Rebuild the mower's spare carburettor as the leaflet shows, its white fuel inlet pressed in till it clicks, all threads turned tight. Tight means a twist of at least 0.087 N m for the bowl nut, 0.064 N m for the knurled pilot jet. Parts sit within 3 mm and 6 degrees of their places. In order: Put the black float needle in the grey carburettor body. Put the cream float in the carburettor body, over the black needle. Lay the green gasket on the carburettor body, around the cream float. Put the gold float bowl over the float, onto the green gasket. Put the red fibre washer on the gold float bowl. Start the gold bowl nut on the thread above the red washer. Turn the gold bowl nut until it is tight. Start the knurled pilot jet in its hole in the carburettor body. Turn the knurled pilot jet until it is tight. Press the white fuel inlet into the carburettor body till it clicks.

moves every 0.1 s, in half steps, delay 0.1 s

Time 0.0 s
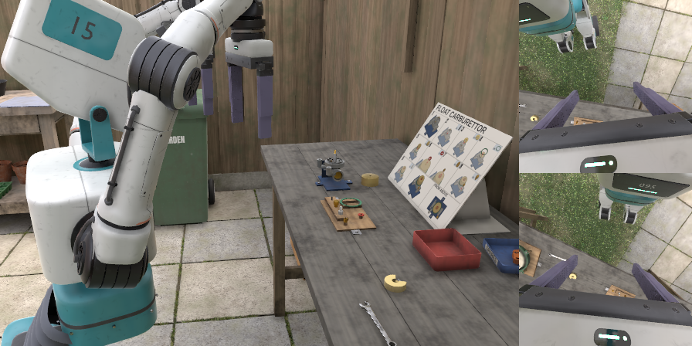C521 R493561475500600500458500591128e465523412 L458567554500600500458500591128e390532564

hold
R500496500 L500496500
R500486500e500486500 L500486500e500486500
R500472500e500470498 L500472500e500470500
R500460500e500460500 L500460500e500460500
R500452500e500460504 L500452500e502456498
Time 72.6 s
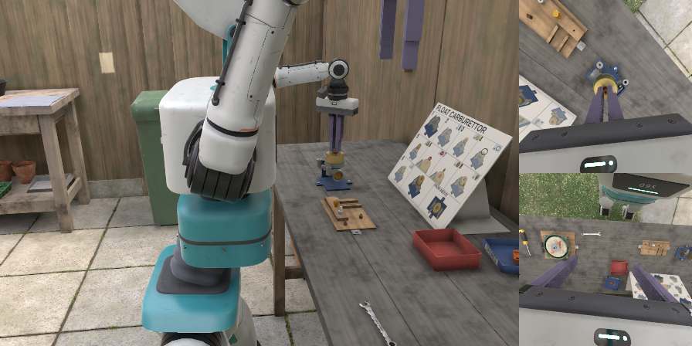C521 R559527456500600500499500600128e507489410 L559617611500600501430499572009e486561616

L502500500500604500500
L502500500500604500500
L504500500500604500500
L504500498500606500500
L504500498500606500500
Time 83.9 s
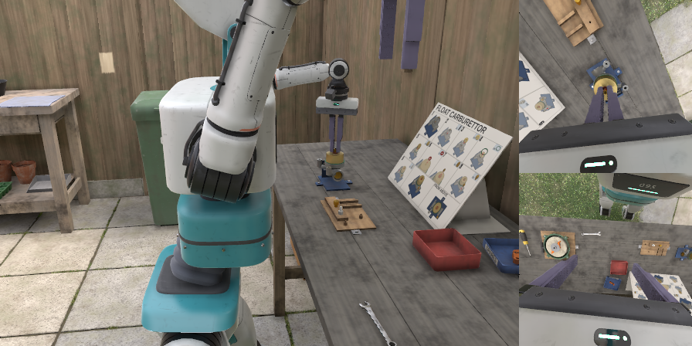C521 R559527456500600500499500600128e507489410 L560617611500600501404499529009e486563616

L502500500500594500500
L502500500500610500500
L502500500500610500500
L502500498500610500500
L502500498498610500500
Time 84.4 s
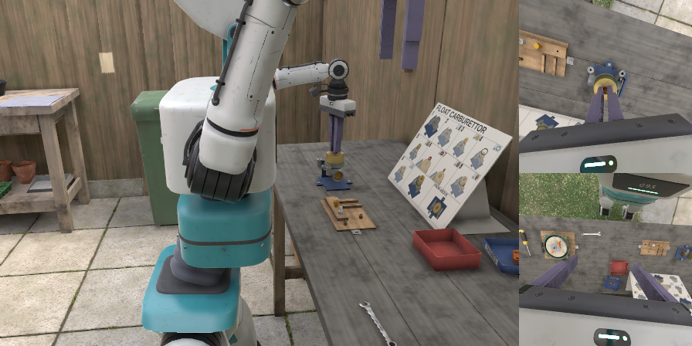C521 R559527456500600500499500600128e507489410 L560617611500600501470499595009e486562616

L502500498498612500500
L502500498500612500500
L502500498500610500500
L502500498500610500500
L502500498500612500500
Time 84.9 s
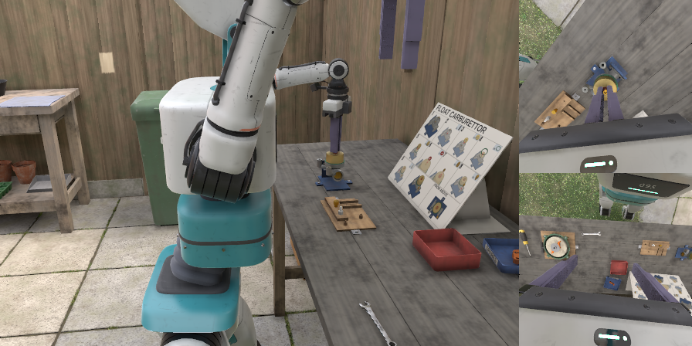C521 R559527456500600500499500600128e507489410 L560618611500600501567500574009e486562616

L502500498500612500500
L502500498500610500500
L502500498498610502500
L502500498498612502500
L502500498500612500500
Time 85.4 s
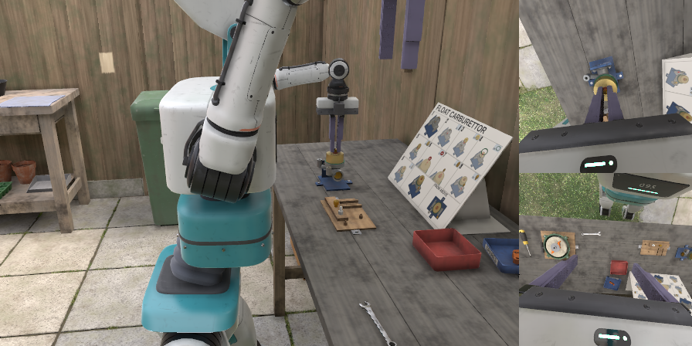C521 R559527456500600500499500600128e507489410 L560618611499600500598501478009e486563616

L502500498500610500500
L502500498498610500500
L500500498498610500500
L500500498498604500510
L500500498500564500508
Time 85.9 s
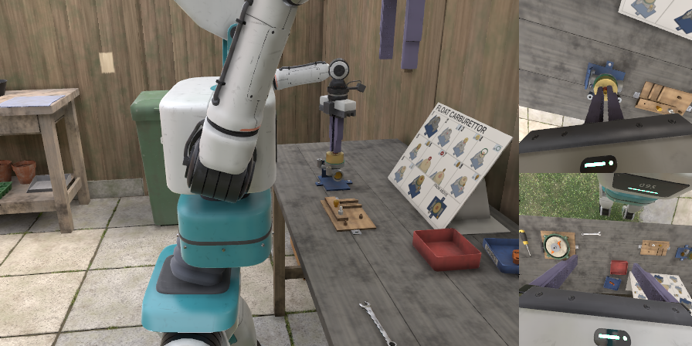C521 R559527456500600500499500600128e507489410 L560618611500600501531501405009e486563616

hold
L500500498500498500500
L500500500500486500500
L500500500500452500500
L500500500500414500500
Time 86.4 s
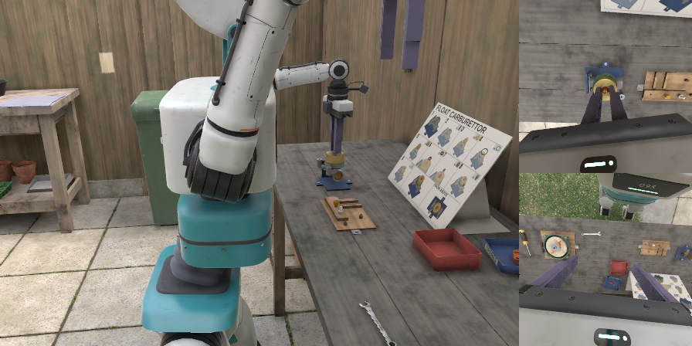C521 R559527456500600500499500600128e507489410 L560618611500600501539501408017e486563616

L500500500500398500500
L500500500500396500500
L500500500500398500500
L500500502500398500500
L500500500500396500500
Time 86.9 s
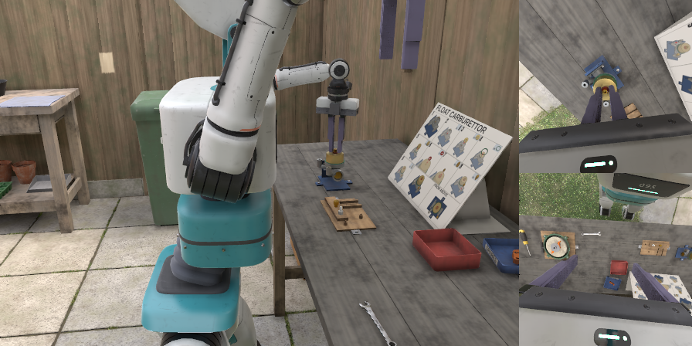C521 R559527456500600500499500600128e507489410 L560618611499600500598501481017e486563616

L500500500502396500500
L500500500502396500500
L500500500500396500500
L500500500500398500500
L500500500500398500500
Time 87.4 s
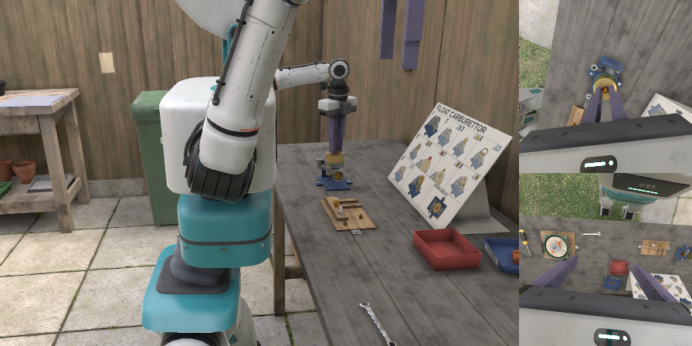C521 R559527456500600500499500600128e507489410 L560618611500600500569500572017e486563616

L500500500500396500500
L500500500502396500500
L500500500502396500500
L500500500500398500500
L500500500500398498500
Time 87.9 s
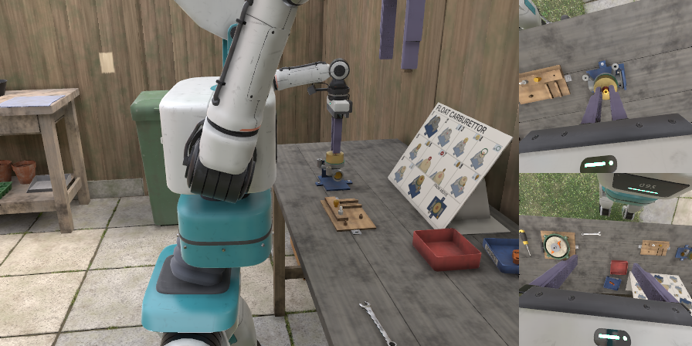C521 R559527456500600500499500600128e507489410 L560618611499600501477499597017e486563616

L500500500500396498500
L500500500500396500500
L500500500500400500483
L500500500500422500500
L500500500500448500500
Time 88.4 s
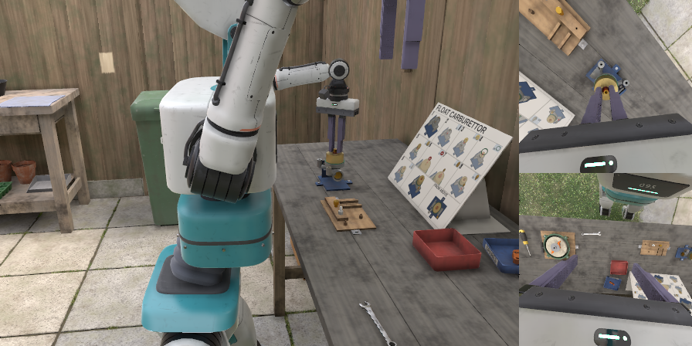C521 R559527456500600500499500600128e507489410 L560618611500600501409499541017e486563616

L500500500500472500500
hold
hold
hold
hold
L502500500500546500500
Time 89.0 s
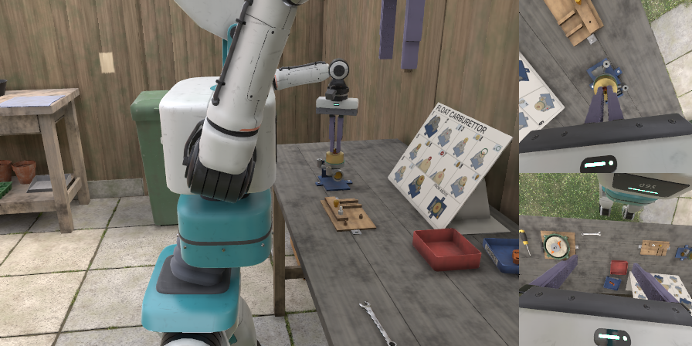C521 R559527456500600500499500600128e507489410 L560618611500600501404499529009e486563616

L502500500498592500500
L502500500498608500500
L502500500500610500500
L502500498500610500500
L502500498500610500500
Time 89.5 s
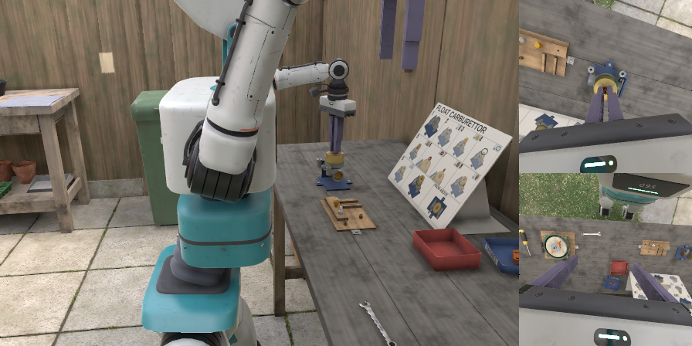C521 R559527456500600500499500600128e507489410 L560618611499600500468500595009e486563616

L502500498500610500500
L502500498500610500500
L502500498500610500500
L502500498500610500500
L502500498498610500500
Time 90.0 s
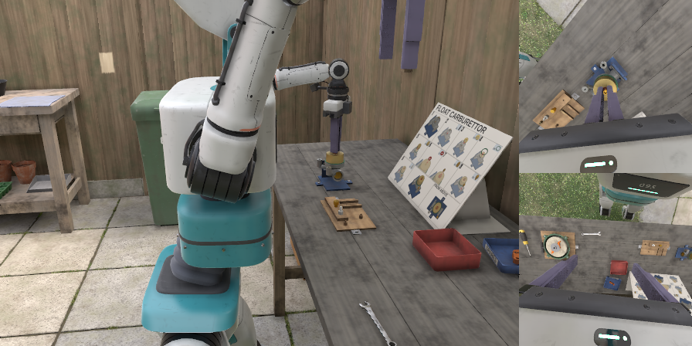C521 R559527456500600500499500600128e507489410 L560618611499600501565500576009e486563616

L502500498498610500500
L502500498500610500500
L502500498500608500500
L502500498498608500500
L502500498498610500500
